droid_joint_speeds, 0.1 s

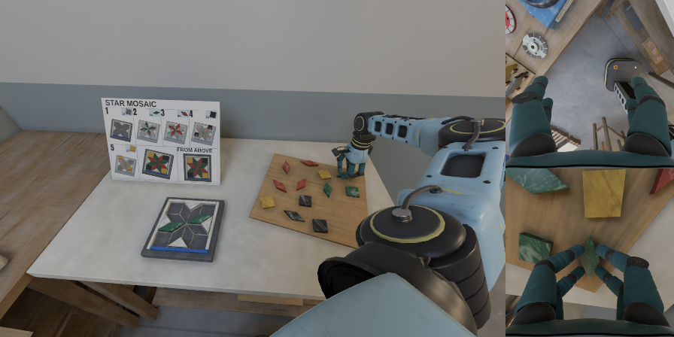R joints 52 94 -80 66 105 -66 0, 305 -681 887, 0 0 -100, 86 -51 0, 15, tips 19 -15 131, 19 16 131, -19 16 131, -19 -16 131. L joints 24 112 -10 110 -66 98 -75, 353 440 1159, 0 0 -100, 0 -100 0, 112, tips 19 66 131, 19 -66 131, -19 -66 131, -19 66 131. Torso joints 738. Base. Head -40 44. Camera 115 -53 1442, 55 -46 -70, -64 -77 0

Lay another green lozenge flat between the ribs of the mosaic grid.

[0.00, 0.00, 0.00, -0.01, 0.00, 0.00, 0.00, 1.00, -0.005, -0.013, 0.001, 0.000, -0.010, 0.000, 0.000, 0.000, 0.000, 0.000, 0.000, 0.000, -0.01, 0.00, 0.01, 0.00, 0.00, 0.00, 0.00, 0.00, 0.000, 0.000, 0.000, 0.000, 0.000, 0.000, 0.000, 0.000, 0.000, 0.000, 0.000, 0.000, 0.000, 0.000, 0.000, 0.00, 0.00, 0.00]
